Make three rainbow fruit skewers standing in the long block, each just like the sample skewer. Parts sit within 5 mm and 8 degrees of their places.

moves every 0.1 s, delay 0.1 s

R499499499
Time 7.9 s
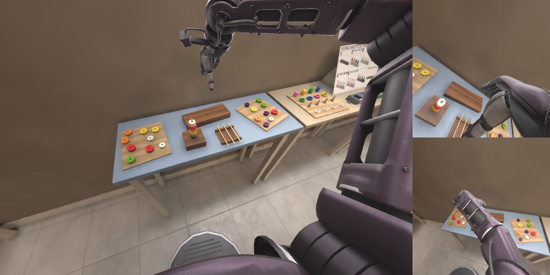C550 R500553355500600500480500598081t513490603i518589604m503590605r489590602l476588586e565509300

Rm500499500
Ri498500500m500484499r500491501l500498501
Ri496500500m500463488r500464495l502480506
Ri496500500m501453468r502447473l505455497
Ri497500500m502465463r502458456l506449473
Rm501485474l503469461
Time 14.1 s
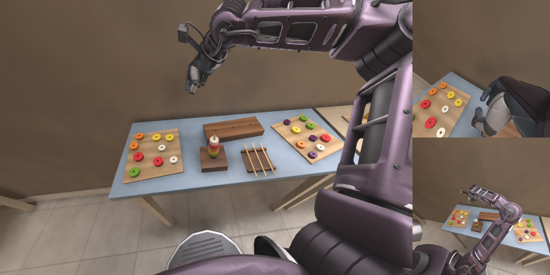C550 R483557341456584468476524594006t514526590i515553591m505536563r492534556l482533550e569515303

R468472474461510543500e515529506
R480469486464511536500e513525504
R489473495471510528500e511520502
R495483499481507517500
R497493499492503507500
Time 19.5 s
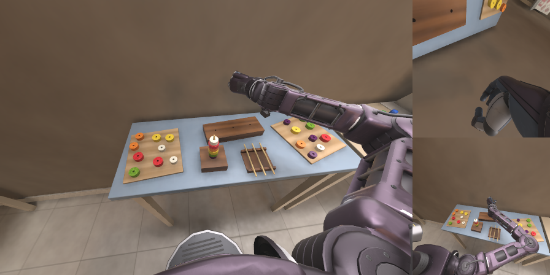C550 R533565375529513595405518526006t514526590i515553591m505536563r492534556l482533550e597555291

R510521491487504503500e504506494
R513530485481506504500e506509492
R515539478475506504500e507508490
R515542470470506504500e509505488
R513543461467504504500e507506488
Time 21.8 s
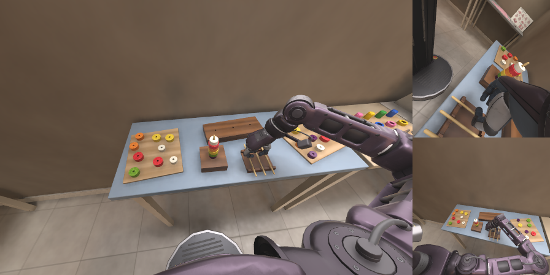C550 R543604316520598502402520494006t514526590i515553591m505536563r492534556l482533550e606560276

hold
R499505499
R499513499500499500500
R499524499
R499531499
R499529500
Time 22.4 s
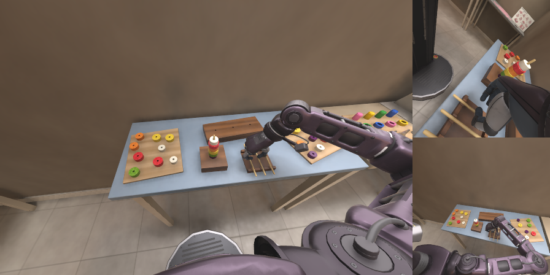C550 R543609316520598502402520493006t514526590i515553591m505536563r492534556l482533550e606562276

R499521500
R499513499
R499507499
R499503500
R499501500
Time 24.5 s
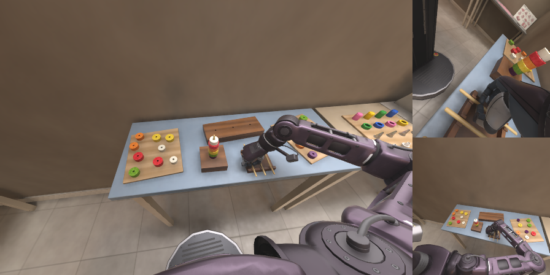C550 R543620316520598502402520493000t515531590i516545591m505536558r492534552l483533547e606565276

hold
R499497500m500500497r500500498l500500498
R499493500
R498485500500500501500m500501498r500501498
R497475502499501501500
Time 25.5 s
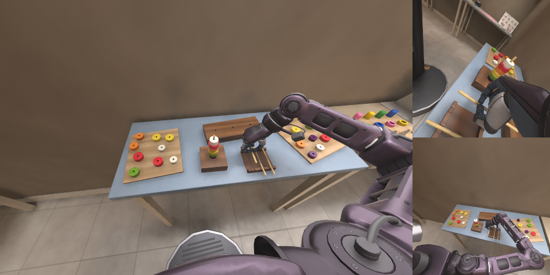C550 R539602321508599488400509502000t515531590i516545592m505537553r492535548l482534543e604563280

R490484514488511510500
R490486514489511510500r499501499l500501500e494498510
R490486514489511510500e496497507
R490486513488511510500e495501507
R490486513488510510500e495504506
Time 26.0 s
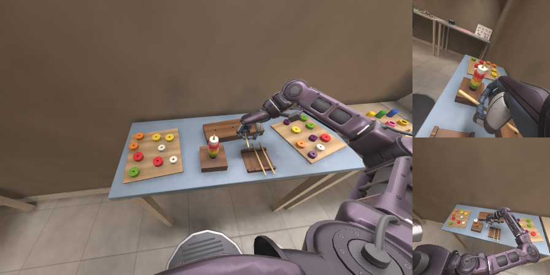C550 R533594328486594468403492522000t515531590i516545592m505537553r491536547l482535543e600564285

R490486513489511510500e495504506
R490486513489511510500e496502505
R490486513488511510500
R491486513488511510500
R491486513488511510500
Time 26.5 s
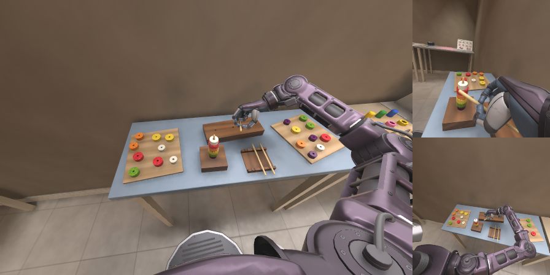C550 R528586335461580454412482543000t515531590i516545592m505537553r491536547l482535543e597565289

R490486512489511511500
R489487512489511511500
R490487512488511510500
R490486512488510510500
R490486512488511510500
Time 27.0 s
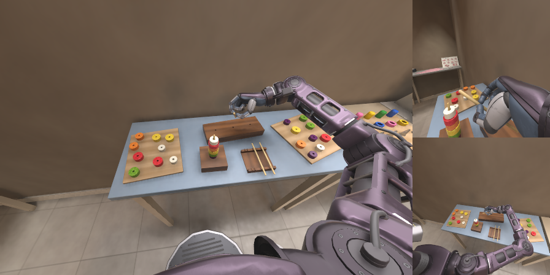C550 R522578342438560449426478564000t515531590i516545592m505537553r491536547l482535543e595567291

R490487511488511510500
R490487511489511510500
R489487511489511510500
R489486511488511510500e498509499
R489488511488511510500e496513500
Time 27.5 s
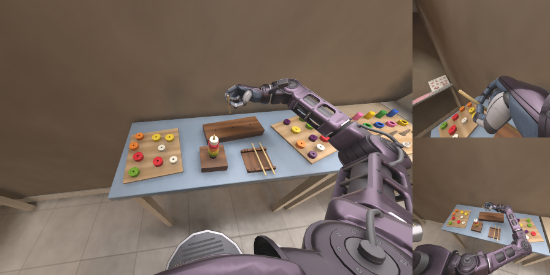C550 R517570349419536453444482581000t515531590i516545592m505537553r491536547l482535543e594569292

R488489512488511511500e494517500
R488495513489511510500e494517499
R488503512489511510500e494517499
R489513510488511510500e494522495
R492522507488511510500e495526491
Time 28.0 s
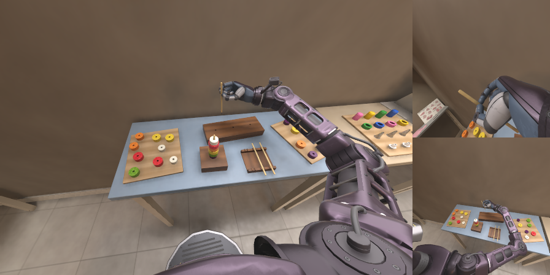C550 R511568356407510465465492593000t515531590i516545592m505537553r491536547l482535543e591577292

R494530503490510509500e494530487
R496537502492508508500e491533486
R497535501494506506500e488531488
R497525501e489522492
R498514500
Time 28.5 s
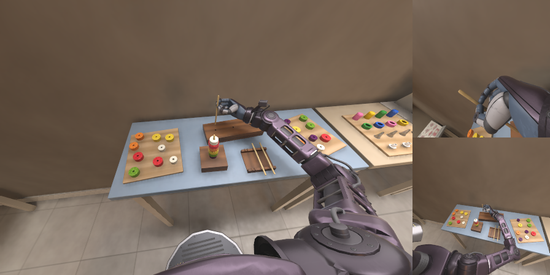C550 R509584359403492479479503598000t515531590i516545592m505537553r491536547l482535543e587593286

R498506499
hold
Rt502504498
hold
hold
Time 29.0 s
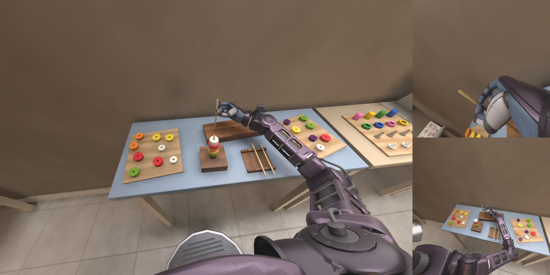C550 R508586359402492479479503598000t515531590i516545592m505537553r491536547l482535543e585596285

hold
hold
R500499499
hold
R499499499
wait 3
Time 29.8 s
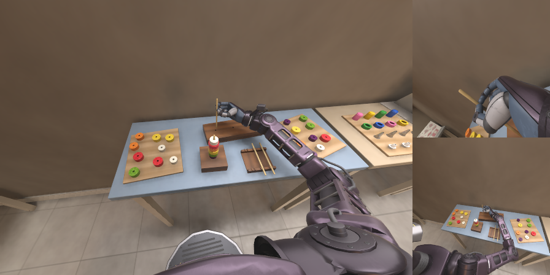C550 R508586359403492479479503598000t516531590i517545592m505537553r491536547l482535543e585596285

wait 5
R498504499
R496508499
R497508499
R498505499
R499503499
R499502499
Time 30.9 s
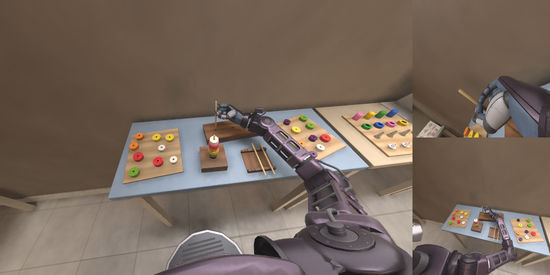C550 R508589359403492479479503598000t516531590i517545592m505537553r491536547l482535543e584598285

R499503499
R499503499
hold
R499500500
hold
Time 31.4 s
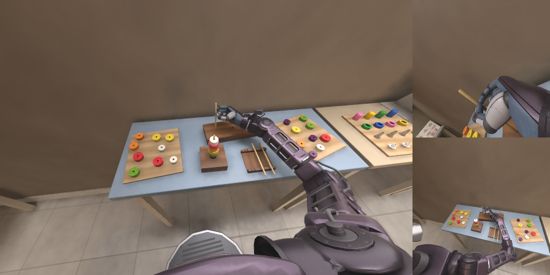C550 R508591359403492479479503598000t516531590i517545592m505537553r491536547l482535543e583599284

hold
R501504499500500501500
R502508499
R502512499501500501500
R501513499501500502500
R500510499
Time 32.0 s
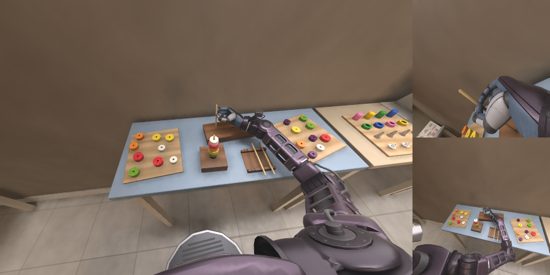C550 R509594359403491479479502598000t516531590i517545591m505537553r491536547l482535543e582601283

R499506499
hold
R499501499
hold
hold
Rt500504499i500496498
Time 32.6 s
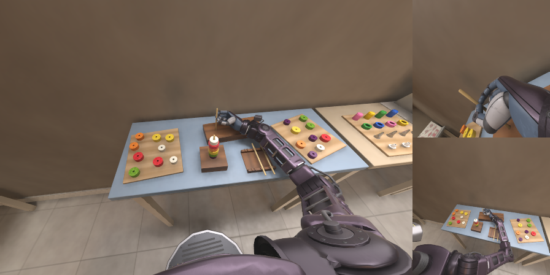C550 R509597358403489479479501598000t516531590i516545592m505537553r491536547l482535543e580603283

Rt500501499i500499499
Rt500499500i500501500
Rt500497500i500503500
Rt500494501i500505500
Rt500493500i499510500m500499504r500498502l500498502
Rt499495500m500500505r501497503l500499502
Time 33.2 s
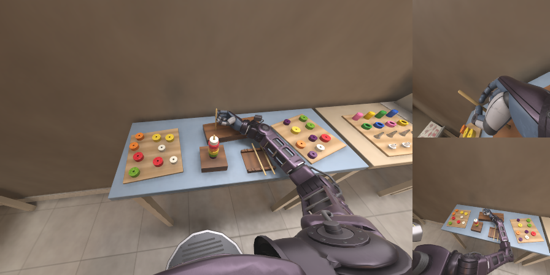C550 R509597358403489479479501598004t515527590i516549591m505537553r491536547l482535543e580603283

Ri499505500m500500505r500499505l500498504
R500499500i499502500m500500505r500500503
R504498501m500500504r500500502l500500502
R509497501m500500503r500500502l501500501
R516495502l501500501
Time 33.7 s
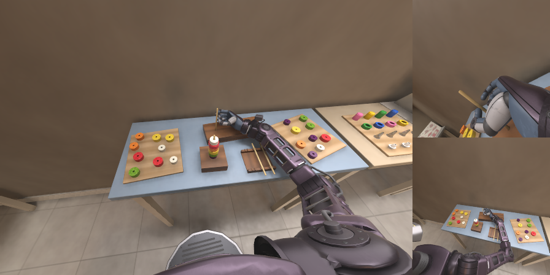C550 R510596359403489479479501598010t514523590i515556592m505537561r492534552l481533547e580603283

R520493504r500500502l501500501e504497499
R518494504r500500502l500500501e503498499
R511497502l500500501e502499500
R505498501l500500501e502499500
Rl500500501
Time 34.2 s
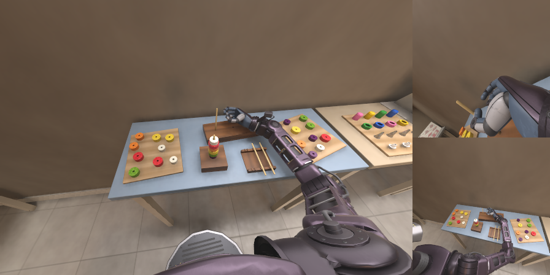C550 R518594361403489479479501598011t514523590i515556592m505537562r492534555l482533549e582601282

hold
hold
hold
hold
Rt500499501i500501502m500500501
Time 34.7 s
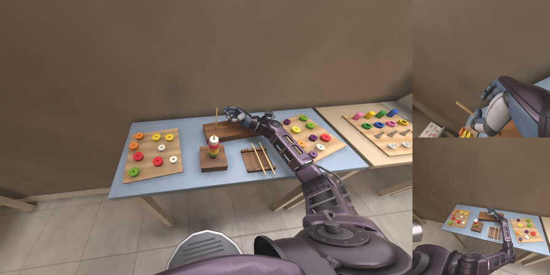C550 R518594361403489479479501598011t514523590i515556592m505537562r492534555l482533550e582601282

Rt500494507i500508508m499501510
Rt500482513i501520513m499508527
Rt500475512i503526510m499532539
Rt500474506i504523504m501550531
R499499499t499484501i505512500m501539515
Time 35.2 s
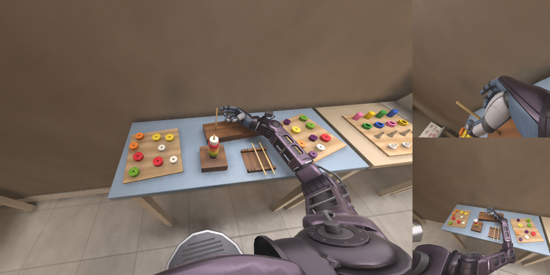C550 R518594361403489479479501598053t514502604i516581605m504555599r492534555l482533550e582601282

Rt498492499i503505500m501524502
hold
Rm500505499
R503500500t500511501i500489501m500489500
R511501501500500499500t500511501i500488501
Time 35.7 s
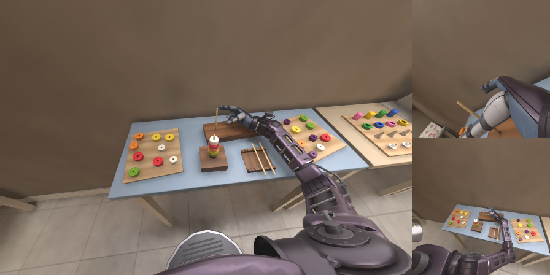C550 R518594361403489479479501598081t513491604i520587605m505589605r492534555l482533550e583601282

R523502504500501496500t500513501i500489500m500488500
R536504506501501491500t500511500i500491500m500489500
R542503507502501486500t500511500i500490500m500488500
R540502506503502483500t500511500i500490500m500488500
R536501506503502482500t500508499i500492499m500494499
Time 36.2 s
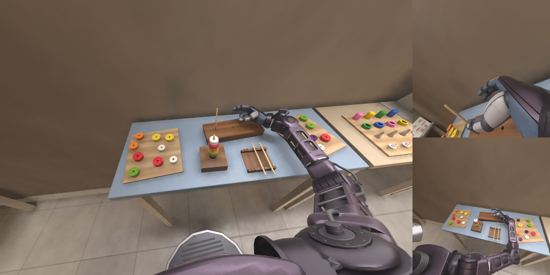C550 R535596364402505481481503598045t513510605i520568606m505568606r492534555l482533550e587596282

R534502506503502481500t500503500m500496500
R533502506503502481500t500499500i500499500m500499500
R534502505503502481500t500503500i500497500m500497500
R534501505502502481500t500502500i500499500m500499500
R533501505502502481500t500505499i500498499m500497499
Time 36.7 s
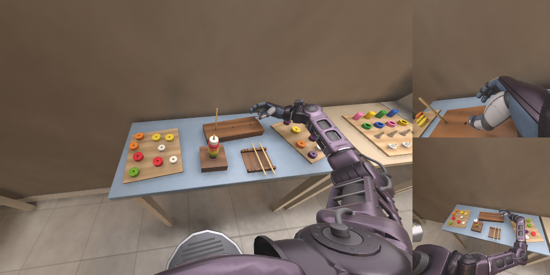C550 R554599367409538486486504599033t513516605i520561605m505561605r492534555l482533550e594585283

R532502505503502481500t500501500i500501500m500501500e507480503
R532502506503502481500m500501500
R533502506503502481500t500499500
R532502505503502481500
R532502505503502481500
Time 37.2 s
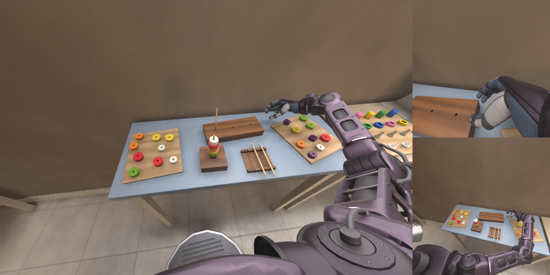C550 R573601370427567491491503600032t513518604i520562605m505562605r492534555l482533550e597575285

R532502505503502481500
R533503506503502481500
R534504506503502481500
R534508506502502483500
R535515506502502487500
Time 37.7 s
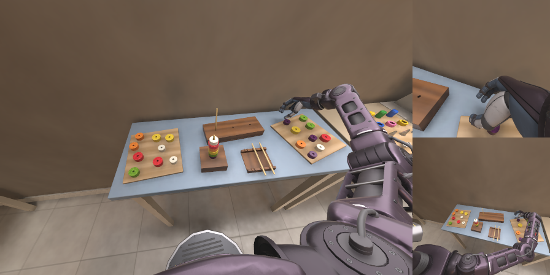C550 R592604374453588497495501600032t513517604i520562605m505562605r492534555l482533550e597570287

R528519505501501492500
R515517502
R505511500500500498500
R501505499
hold
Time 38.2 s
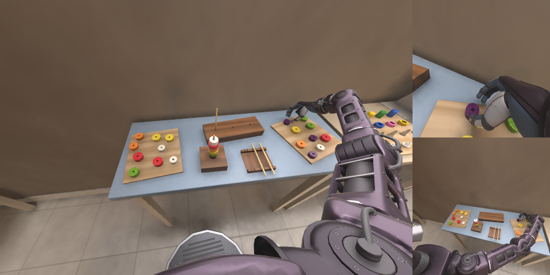C550 R602612375463593498496500600032t513517604i520562605m505562605r492534555l482533550e593570293

R499499499
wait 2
R496505498
R495510498
R495511498
R495509498
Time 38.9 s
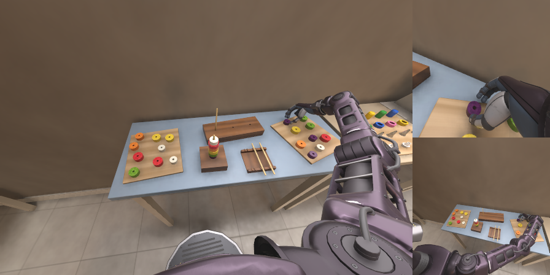C550 R602614375463593498496500600032t513517604i520562605m505562605r492534555l482533550e593572293

R496505499
hold
hold
hold
Rt500505500i500495500m500495500
hold
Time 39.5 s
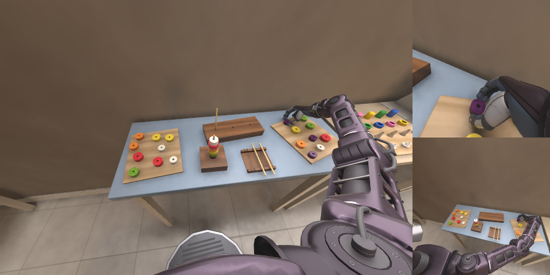C550 R601617375463593498496500600032t513517604i520562605m505562605r492534555l482533550e592573292

Ri500495500m500495500
Rt500499500m501500500
Rt500504499m500498499
Rt500507499r500500498l501500498
Rm500497499
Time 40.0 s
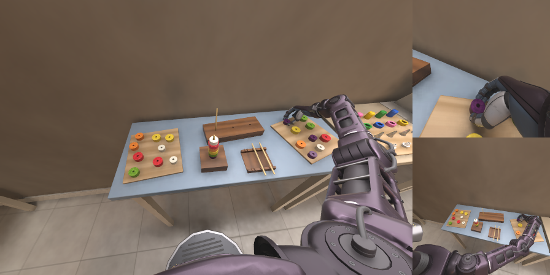C550 R601617375463593498496500600025t513520604i520557605m505558605r492534555l482533550e592573292

Ri500497499r500500497
Rm500496499l500500498
Rr500500498
Rr500500498l500500498
R498495498
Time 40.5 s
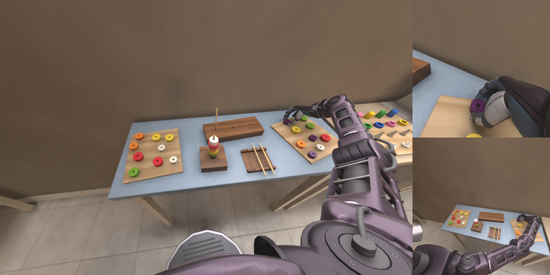C550 R601617375463593498496500600023t513521605i520557605m505557605r492534552l482533546e592573292

R497488498
R491478497
R479469495
R467466492500499500500
R460468491500498501500e514487485
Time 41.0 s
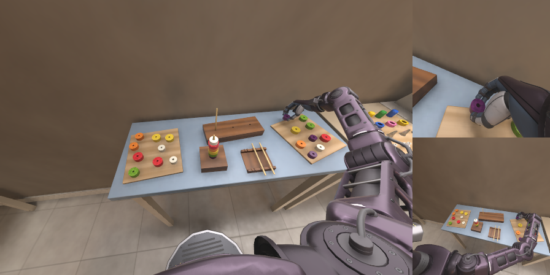C550 R595607374463593498496500600023t513521605i520557605m505557605r492534551l482533545e596571288

R456470491500497501500e510487490
R454472491500496501500e505492495
R453474491500496500500t501507499m500498500r500501499l500501500
R454475491500496500500
R453475490500497501500
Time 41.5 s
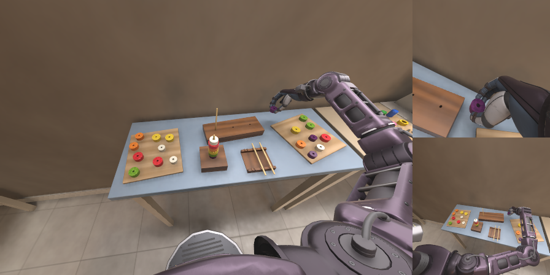C550 R571592370463593496491500600023t513522605i520557605m505557605r492534550l482534545e601566284

R452476490500497501500
R451479490500496501500
R450481490500496500500
R450483490500497500500e489497515
R449486490500497500500e488493516
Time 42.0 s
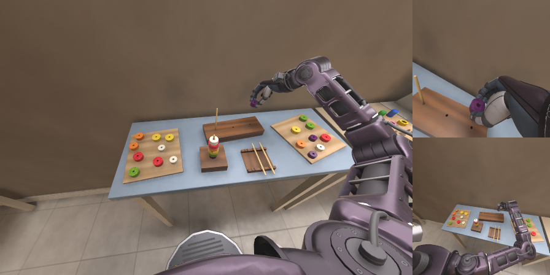C550 R546581365463593494485500599023t513522605i520557605m505557606r492535550l482534545e597566289

R448489489500496501500e487490517
R447493489500496501500e485492518
R450497490e483494518
R455500491500499500500e484494516
R464501492e486494513
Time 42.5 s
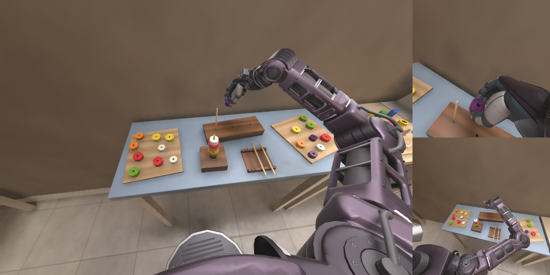C550 R520577360463593492480500598023t513522605i520557605m505557606r492535550l482534545e590562298

R476501494e491496508
R487500496e497497503
hold
R498500499m500496499r500501500
hold
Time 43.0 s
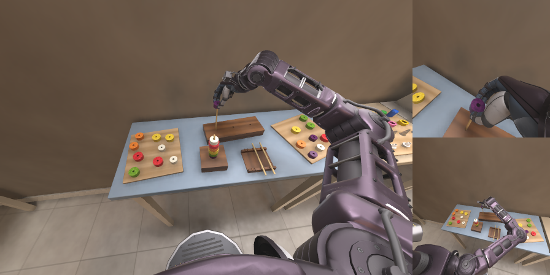C550 R511578358463593492480500598023t513522605i520557605m505557606r492535550l482534545e585559303

hold
hold
hold
R500499499
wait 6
R499501499501500499500
R500502499502500498500
R500502498
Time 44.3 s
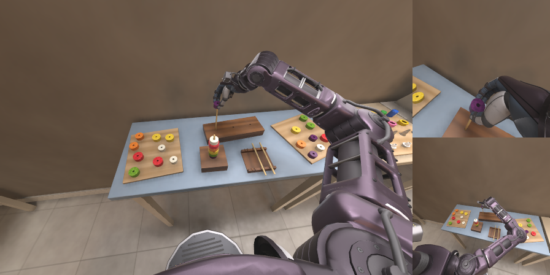C550 R511578358464593493480499598023t513522605i520557605m505557606r492535550l482534545e585559303

R500502499
R499504499
R499508499
R499515499
R499522499
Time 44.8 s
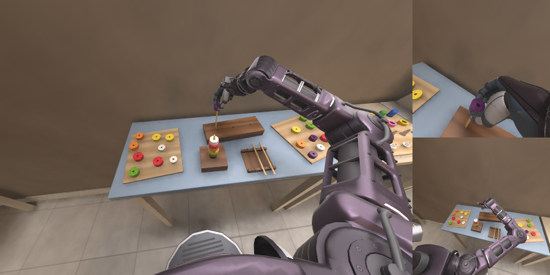C550 R511581358465593494480499598023t513522605i520557605m505557606r492535550l482534545e586560302

R499530499
R499537499
R499541499t499506499i499497500
R499541499
R499534499
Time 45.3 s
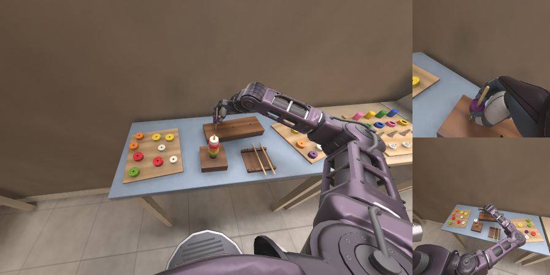C550 R511600358465593494479499598023t513522605i520557605m505557606r492535550l482534545e587568300

R499527498
R499517499
R499508499
R499502499
hold
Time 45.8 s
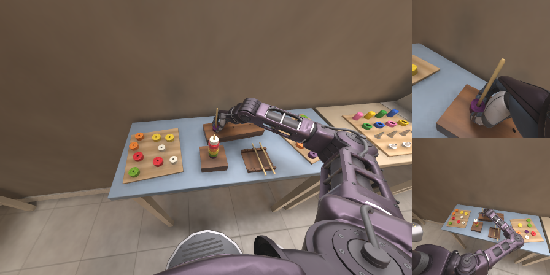C550 R511610358465593494479499598023t512522605i520557606m505557606r492535550l482534545e586573298

hold
Rt500503499i500499499m500498499
Rt500501500i500500501m500499500
Rt500498500i500502500m500502500
Rt500496500i500504500m500504500
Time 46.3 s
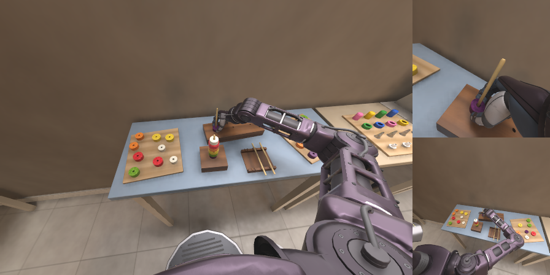C550 R511610358465593494480499598024t512521605i520558606m505557606r492535550l482534545e586573298

Rt500495500i500505500m500505500r500500501l500500501
Ri500503500
Rt500499500m500501500r500500502l500500501
Rl500500501
R501496500r500500502l500500501
R505489500l500500501
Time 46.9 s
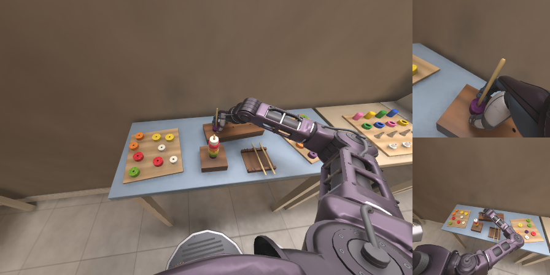C550 R511610358465593494480499598033t512516605i520562606m505562606r492535552l482534547e586573298

R517484501t500497500i500503500m500503500r500500502l500500501
R533484502500501500500l500500501e520483486
R546487503500503500500r500499502l501499502
R552491503500506500500l501499502
R555495503500509500500
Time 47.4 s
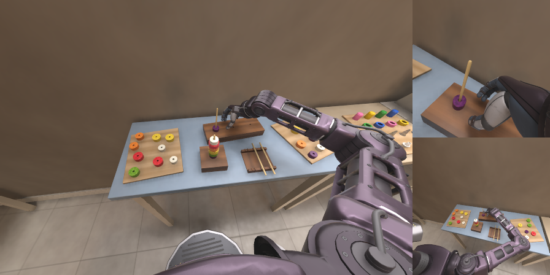C550 R524604360465593495481499598038t512514605i520565606m506565606r492535554l482534548e594567293

R554498503500511500500
R554500504500511500500
R554501504500512500500
R554500503500512500500
R554500503500512500500
